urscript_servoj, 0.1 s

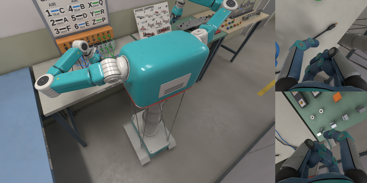R joints 81 95 -59 115 -74 87 25, 413 -379 1112, 21 7 -98, -94 -28 -22, 0, tips 0 18 95, 15 0 123, 0 -16 67, -15 0 123. L joints 27 74 -22 129 -83 78 -32, 342 264 957, 3 -46 -89, 8 -89 46, 0, tips 0 -18 95, 15 0 123, 0 16 66, -15 0 123. Torso joints 446. Base. Camera -438 389 1597, 55 -30 -78, -46 -89 1
servoj([1.4175, 1.6547, -1.0280, 2.0118, -1.2957, 1.5233, 0.4419]) # right
rq_move(255) # right
set_thumb([0.000, 0.018, 0.095]) # right
set_index([0.015, 0.000, 0.123]) # right
set_middle([0.000, -0.016, 0.067]) # right
set_ring([-0.015, 0.000, 0.123]) # right
servoj([0.4762, 1.2894, -0.3782, 2.2542, -1.4488, 1.3650, -0.5618]) # left
rq_move(255) # left
set_thumb([0.000, -0.018, 0.095]) # left
set_index([0.015, 0.000, 0.123]) # left
set_middle([0.000, 0.016, 0.066]) # left
set_ring([-0.015, 0.000, 0.123]) # left
set_torso([0.446])
set_base([0.000, 0.000, 0.0000])

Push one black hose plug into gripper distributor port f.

servoj([1.3958, 1.7172, -1.0163, 1.9934, -1.2537, 1.5327, 0.3135]) # right
set_thumb([0.000, 0.023, 0.084]) # right
set_middle([0.000, -0.016, 0.075]) # right
servoj([0.4663, 1.1790, -0.4741, 2.2169, -1.4859, 1.3676, -0.7595]) # left
set_thumb([0.000, -0.024, 0.085]) # left
set_middle([0.000, 0.017, 0.076]) # left
set_base([0.000, 0.000, -0.0003])
